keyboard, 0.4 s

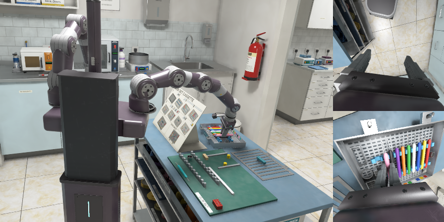R 396 723 1541, -6 95 30, -19 -31 93, 11. L -405 577 1578, 0 100 0, -100 0 4, 94. Base. Camera 776, 2 36 93, 100 -7 0

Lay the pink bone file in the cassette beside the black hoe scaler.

R> f8 q1 x11
